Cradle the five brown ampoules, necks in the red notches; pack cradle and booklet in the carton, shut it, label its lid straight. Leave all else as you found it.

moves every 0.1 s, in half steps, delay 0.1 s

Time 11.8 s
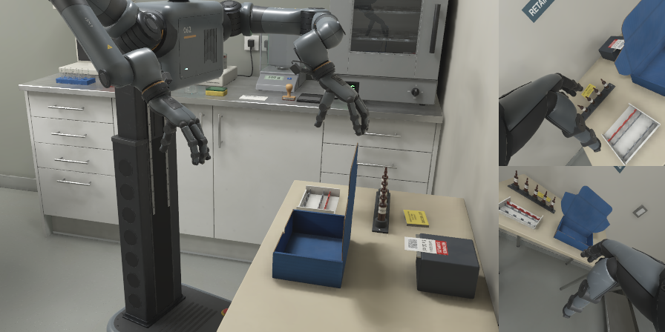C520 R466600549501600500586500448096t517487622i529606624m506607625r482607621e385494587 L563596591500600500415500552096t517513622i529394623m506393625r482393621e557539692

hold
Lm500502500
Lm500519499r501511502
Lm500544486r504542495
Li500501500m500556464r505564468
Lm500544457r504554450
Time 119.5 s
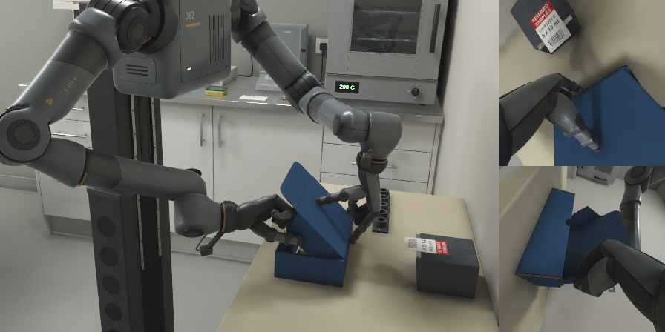C520 R531626496586534463548467581000t516533623i524554623m506545563r486543557e406568469 L554628518429568519432427508069t517513622i529398625m506457575r487460567e541575597

R479498505m500500506r500498507 Lt501500500i500499500
R461498507t500499500i500503501m500500506r500499505
R449496501t500502500r500500503
R446492489i500501500m500499504r500500502
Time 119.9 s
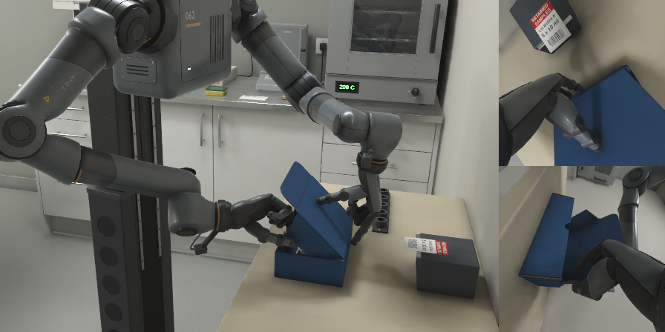C520 R527626497586534463548467581011t517526623i525563625m506544571r487540564e403565469 L554628518429568519432427508071t517513622i529395624m506457575r487460567e541575597

R452490462502500501500
R463488438504502499500t500502500i500497500r500500501 L500502500499500497500
R475484446515508501500t500504500i500495500 L496504501498500489500
R483482471526514503500t500504500i500495500 L490506503495500479500t500497501i500502501
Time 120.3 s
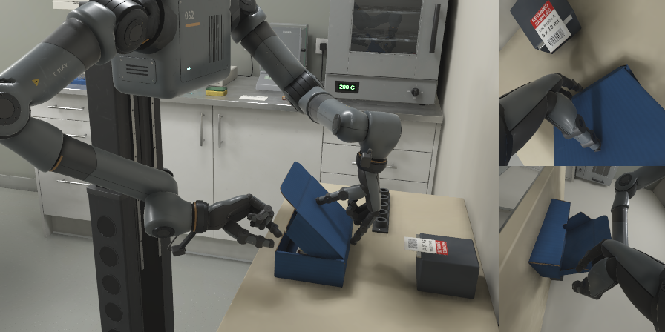C520 R516624490586535463548466581008t517528623i525563625m506543575r487540566e400554463 L554628518429568519432427508070t517513622i529395624m506457575r487460567e541575597

R488480492533518503500t500504500i500494500e489484500 L485508505492500474500t500498501i500501501
R492482506533520501500t500504500i500494500e489494507 L485510505492500469500
R496486511533520501500t499504500i499494500e487502512 L488510504492500469500t501498501
R498488516533520501500t499504500i499494499e486508516 L488512504492500469500t500498501
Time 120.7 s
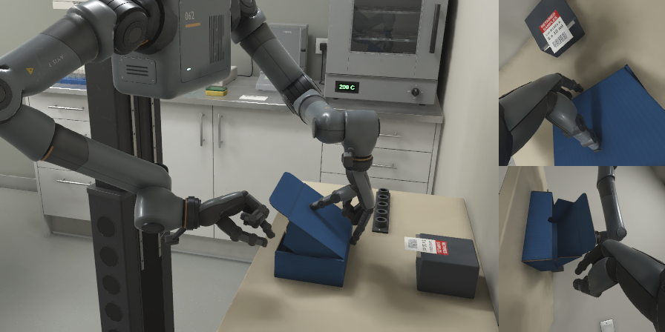C520 R513620486581546462558450565000t517533623i524556625m506543575r487540567e398549463 L552630518443581516420442511069t517512622i529397624m506457575r487460567e539578603

R498490525533518503500t500504500 L488512504492500469500t500498501
R499492533533518503500t500504500 L488512504491500471500
R502496543535518502500t500504500i500499500 L490512503492500474500
R503500550535518502500t500505500 L492510504494500476500
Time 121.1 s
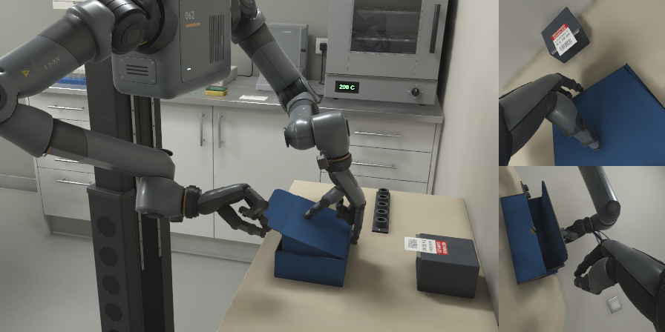C520 R513619491574557464567438541000t517537624i524551625m506543575r487540567e394552467 L550632519463592510409462514068t517511622i529396624m506457575r487460567e537581609

R504502554533518503500t501502499i500498499 L496506501497500486500
R503502556533518503500t501506498i499493498m500500498r500500498 Lt500499500
R505504557533518503500m500500497r500500497 L500502500
R507504558533518503500t501504499i500495499
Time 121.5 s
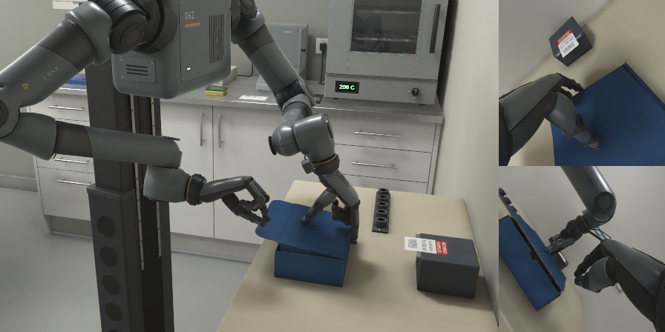C520 R513620505568568472573432511000t517540623i524551625m506544574r487540566e391562478 L550634519473596507405472515067t517510623i529396624m506457575r487460567e536582611

R509506563533516503500t501504499m500500497r500500497
R514508562529516502500i500497499m500500497
R516510555523512500500t501505499r500501498 Lt500500499
R514508545519510500500
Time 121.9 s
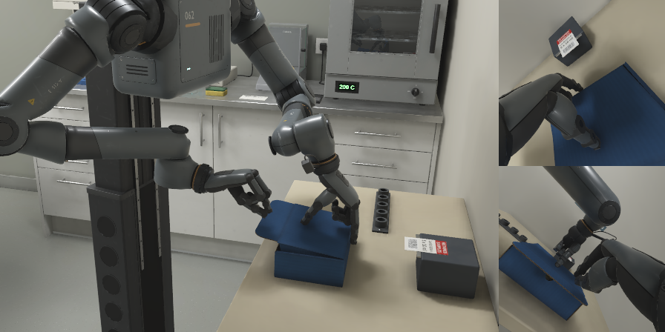C520 R515621517563575479574434489000t516539623i524550625m506544571r487540563e392569486 L549634519473596508405472515067t517510622i529396624m506457575r487460567e536582611

R508504526t501504499i500497499
R501502509504500501500t501503499i500498499 Lt500499500
Rm500500501r500500501 Lt500500501
Lt500501501
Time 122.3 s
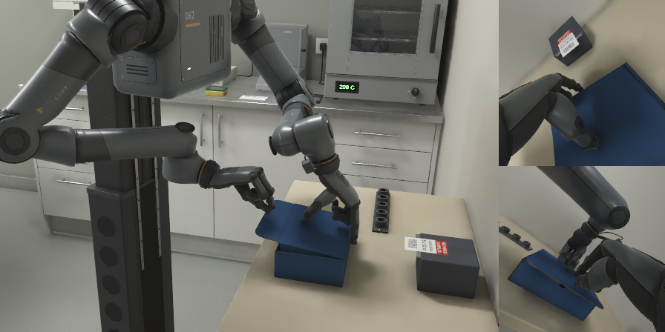C520 R516623523562577483574436480000t516539624i524549625m506544569r487541562e393574492 L550634519473596508405472515068t517510621i529396624m506457575r487460567e536582611

R501500498t501503499i500501500m500500502r500500502
Rm500500502r500499502
Rm500500502r500499502
Rm500500502 L497502501
